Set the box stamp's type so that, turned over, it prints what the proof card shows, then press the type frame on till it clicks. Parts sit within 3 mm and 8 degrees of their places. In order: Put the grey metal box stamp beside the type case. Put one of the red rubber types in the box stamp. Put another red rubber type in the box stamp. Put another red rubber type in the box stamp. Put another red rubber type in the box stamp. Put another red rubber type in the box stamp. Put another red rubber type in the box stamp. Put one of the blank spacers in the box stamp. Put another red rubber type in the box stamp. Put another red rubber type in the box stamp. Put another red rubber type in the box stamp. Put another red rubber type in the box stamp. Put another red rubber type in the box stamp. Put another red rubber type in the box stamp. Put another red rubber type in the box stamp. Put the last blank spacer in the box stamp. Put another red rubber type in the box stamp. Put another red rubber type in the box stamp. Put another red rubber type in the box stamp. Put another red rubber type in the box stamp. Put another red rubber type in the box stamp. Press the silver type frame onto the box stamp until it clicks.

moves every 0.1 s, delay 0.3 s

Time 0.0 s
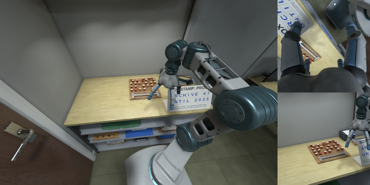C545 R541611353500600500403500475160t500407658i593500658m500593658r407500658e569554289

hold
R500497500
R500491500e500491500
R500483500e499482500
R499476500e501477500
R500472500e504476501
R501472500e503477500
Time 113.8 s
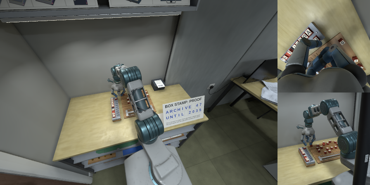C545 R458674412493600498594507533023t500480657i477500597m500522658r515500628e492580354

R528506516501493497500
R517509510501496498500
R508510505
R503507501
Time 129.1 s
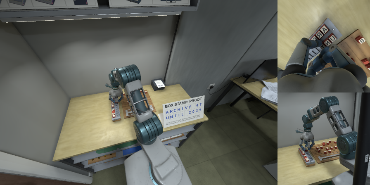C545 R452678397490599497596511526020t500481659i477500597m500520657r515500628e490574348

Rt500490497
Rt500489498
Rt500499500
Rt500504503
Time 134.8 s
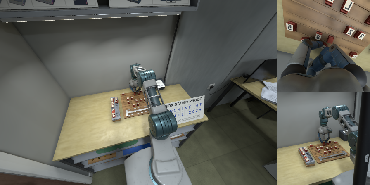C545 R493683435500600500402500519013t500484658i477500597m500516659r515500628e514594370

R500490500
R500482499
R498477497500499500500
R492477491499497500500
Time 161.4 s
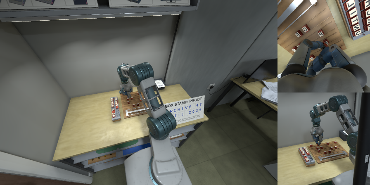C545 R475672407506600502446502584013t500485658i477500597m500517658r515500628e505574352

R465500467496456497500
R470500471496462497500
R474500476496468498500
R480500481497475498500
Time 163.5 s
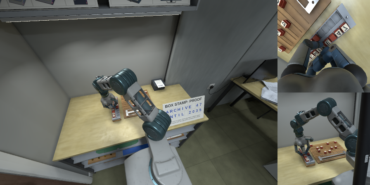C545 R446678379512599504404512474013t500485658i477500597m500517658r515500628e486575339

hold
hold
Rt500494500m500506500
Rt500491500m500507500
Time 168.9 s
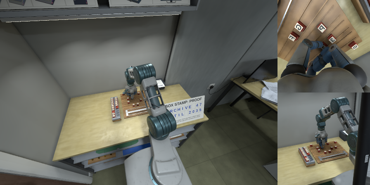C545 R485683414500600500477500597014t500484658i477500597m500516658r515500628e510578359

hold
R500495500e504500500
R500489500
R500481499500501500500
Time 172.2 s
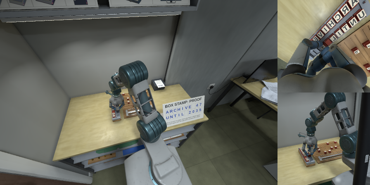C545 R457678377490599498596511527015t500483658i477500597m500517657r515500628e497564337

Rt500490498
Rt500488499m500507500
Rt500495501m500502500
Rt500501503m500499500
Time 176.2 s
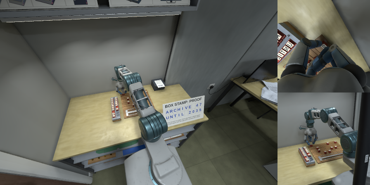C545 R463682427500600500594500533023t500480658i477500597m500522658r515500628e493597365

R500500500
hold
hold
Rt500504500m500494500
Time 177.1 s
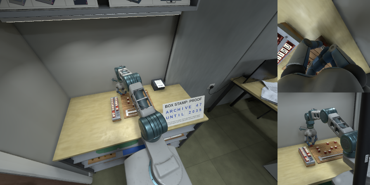C545 R463684428500600500595500533016t500483658i477500597m500518658r515500628e493597365

Rt500505498m500493497
Rt500505498m500492497
Rt500506498m500491496
Rm500490496
hold
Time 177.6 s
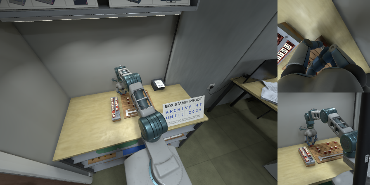C545 R463684428500600500595500533014t500484658i477500597m500517658r515500628e493597365

hold
R500495500
R500490500
R500483499
R500478497
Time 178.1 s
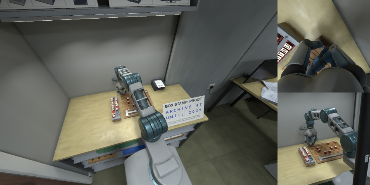C545 R463684428500600500595500533013t500484658i477500597m500516658r515500628e493597365

R499477490
R498481480499501501500
R497488465499501502500
R496495452499502503500
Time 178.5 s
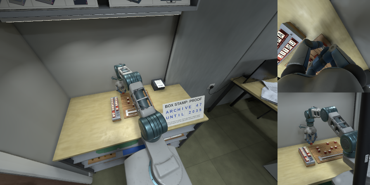C545 R463677427500600500595500533013t500484658i477500597m500516658r515500628e493594364

R495498439498502504500e511458467
R494499431498502504500e512462464
R495500429498502504500e510467462
R494500432497502504500
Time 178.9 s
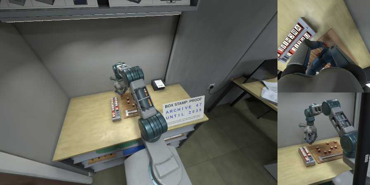C545 R461672414497600500595503531013t500484658i477500597m500516658r515500628e495579355

R495501444497502503500
R497501457498502502500
R499502473
R499503485499500501500
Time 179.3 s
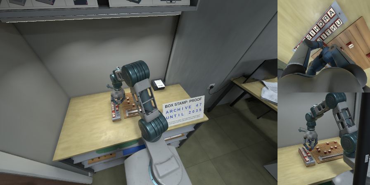C545 R459672385491600499596509528013t500484658i477500597m500516658r515500628e500564339

R499503494
hold
R500500500499500500500
hold
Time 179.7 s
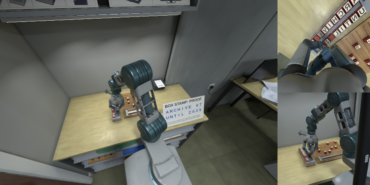C545 R458672372488599498596512526013t500484658i477500597m500516658r515500628e501561332

hold
R501506500
R501511500500500501500
R503511501
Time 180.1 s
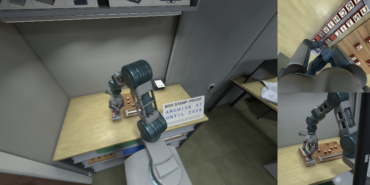C545 R458673372488599497596513526013t500484658i477500597m500516658r515500628e501561332

R504509502500500500500
R501506501501500497500
R498504500502500495500
R498503499501500496500t500500499m500500499
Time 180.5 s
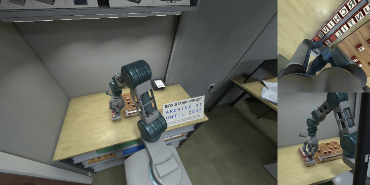C545 R458676372487599497596513526013t500484658i477500597m500516658r515500628e500562334

R500501500500500498500t500500498m500500498
R501500500t500501498
Rt500502498m500497497
Rt500503499m500495498
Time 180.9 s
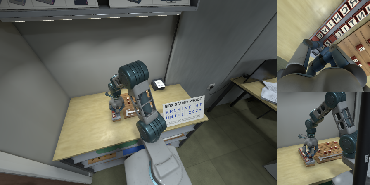C545 R458678372492600498596508526013t500484658i477500597m500516658r515500628e497563335

Rt500498499m500501498
Rt500496499m500503499
Rt500494499m500506499
Rt500496501m500504501
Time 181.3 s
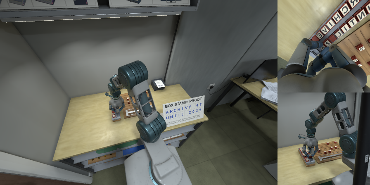C545 R458678372493600498596508526015t500483657i477500597m500517657r515500628e497563335

Rt500500501m500501501
Rt500502501m500499501
Rt500502501m500498501
hold
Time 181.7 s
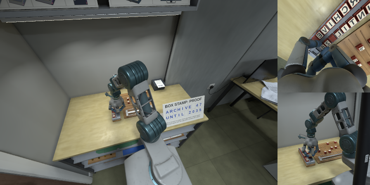C545 R458678372493600498596508526024t500478656i477500597m500522656r515500628e497563334

hold
hold
R500495500
R500491501
R501490502501498500500
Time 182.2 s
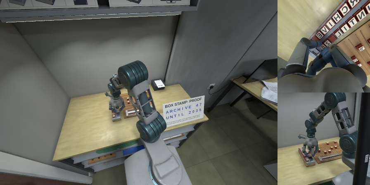C545 R458678372493600498596508526021t500480657i477500597m500520657r515500628e497563334

R502492505501494500500
R506495513501485499500
R510498523502475499500
R515500534502463499500
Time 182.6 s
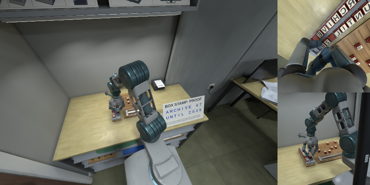C545 R458675372493600498596508527021t500480657i477500597m500520657r515500628e498562333

R519501541503453498500
R521501546503448498500
R521500547503447498500
R521500546502448498500
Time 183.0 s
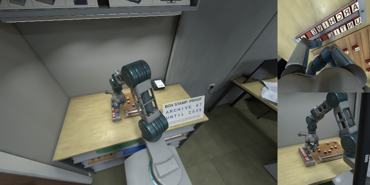C545 R462674381494600498581506559021t500480658i477500597m500520657r515500628e500564338

R519500542502452498500
R515503533501462499500
R510506523501472499500
R506509513501484499500
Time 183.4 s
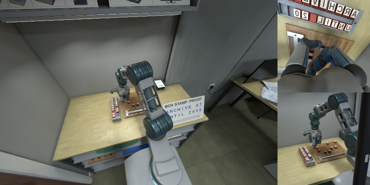C545 R471674401498600499518501598021t500480657i477500597m500520657r515500628e504571349

R502509505501493500500
R500506501
hold
hold
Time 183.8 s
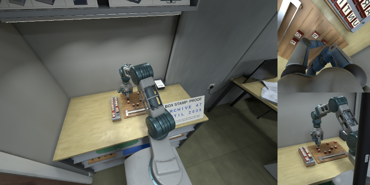C545 R476677411500600499476501597021t500480657i477500597m500520657r515500628e506577356

R500500500
hold
R501503500500501500500
R500509500500503500500
R500513500500504500500
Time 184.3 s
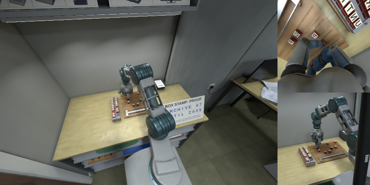C545 R476678412500600500474500597021t500480657i477500597m500520657r515500628e506577357

R500513501
R500509500
hold
hold
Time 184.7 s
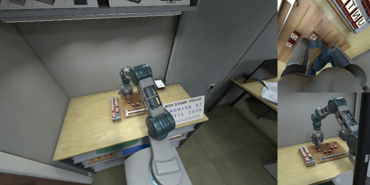C545 R476682412500600500478500598021t500480657i477500597m500520657r515500628e505579357

hold
hold
Rt500504500m500496500
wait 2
Rt500502500m500497500
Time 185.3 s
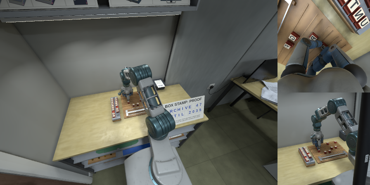C545 R476684412500600500478500598021t500480658i477500597m500520657r515500628e505580358

Rt500503499m500496499
Rt500505499m500494499
Rt500505498m500493498
Rt500506498
Rt500506497m500492496
Rt500506496m500492495
hold
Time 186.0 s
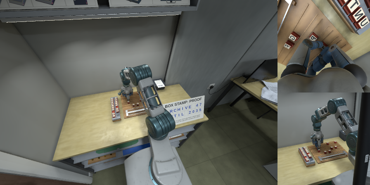C545 R476683412500600500478500598014t500484658i477500597m500517659r515500628e505580358

hold
hold
R500495500
R500489500
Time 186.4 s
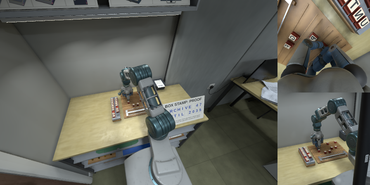C545 R476684412500600500478500598013t500485657i477500597m500517658r515500628e505580358

R500481499
R499477497500502500500
R497478490500510500500
R493482482499518501500
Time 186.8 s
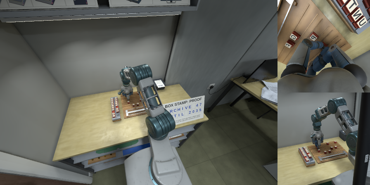C545 R476681412500600500478500598013t500485657i477500597m500517658r515500628e505579357

R488490470498530502500
R485496459498540503500
R482499451497547503500
R480499448496550503500
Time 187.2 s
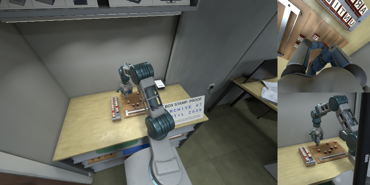C545 R474673408499600500491500600013t500485657i477500597m500517658r515500628e506573352

R480500448495551503500e497484472
R481500449495550503500
R485500456495543503500
R487500465495534502500
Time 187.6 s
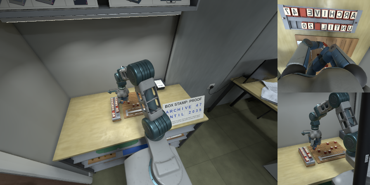C545 R467672389494600499553504585013t500485657i477500597m500517658r515500628e504565341

R492502478496523501500
R496503488498512501500
R498503495499505501500
R499501499499501500500
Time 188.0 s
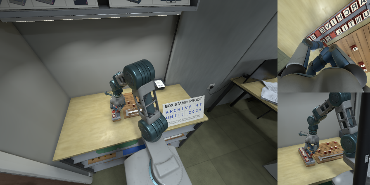C545 R460672370489599498592511537013t500485657i477500597m500517658r515500628e503560331

hold
hold
hold
R501505500500500499500
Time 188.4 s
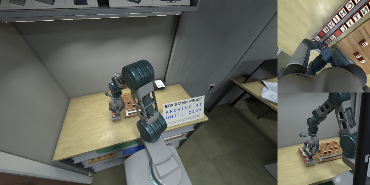C545 R459673367488599497596512526013t500485657i477500597m500517658r515500628e502559329

R501511500501500498500
R502512500
R503509501
R503506501
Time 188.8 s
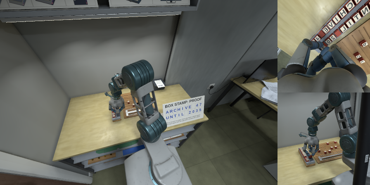C545 R459674367489599496596512526013t500485657i477500597m500517658r515500628e501560330

R501504501
hold
hold
hold
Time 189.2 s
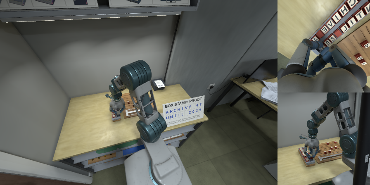C545 R460678367490599497596511526013t500485657i477500597m500517658r515500628e500561332

Rt500496500m500507500
Rt500494500
Rt500493500m500507500
Rt500497500m500503500
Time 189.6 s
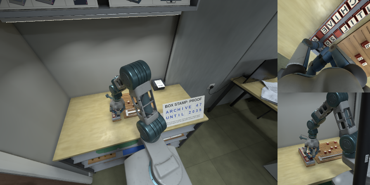C545 R460678367490599497596510526013t500485657i477500597m500517658r515500628e499561332

Rt500501501m500499500
hold
hold
hold
